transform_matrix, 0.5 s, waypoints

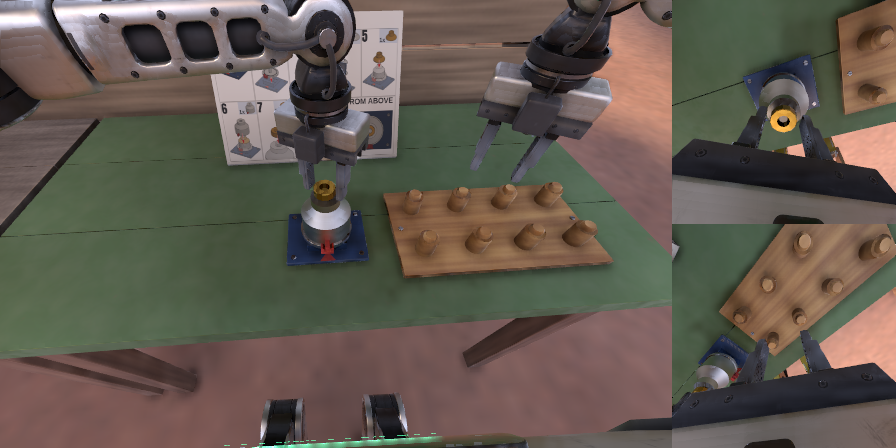R 406 -249 177, 0 0 -100, -50 -87 0, 45. L 419 0 136, 0 0 -100, -48 -88 0, 46. Base. Head -3 52. Camera 115 -3 423, 62 -3 -78, -4 -100 0
right matrix: 0.868 -0.497 0.003 0.406 -0.497 -0.868 -0.003 -0.249 0.004 0.001 -1.000 0.177; gripper: 0.045
left matrix: 0.877 -0.480 -0.003 0.419 -0.480 -0.877 -0.002 0.000 -0.002 0.004 -1.000 0.136; gripper: 0.046
base: 0.000 0.000 0.000
head: -0.045 0.902

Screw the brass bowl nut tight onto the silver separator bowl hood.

right matrix: 0.868 -0.497 0.002 0.406 -0.497 -0.868 -0.001 -0.249 0.002 0.000 -1.000 0.177
left matrix: 0.837 0.547 0.002 0.419 0.547 -0.837 -0.004 0.000 -0.001 0.004 -1.000 0.136
head: -0.044 0.900
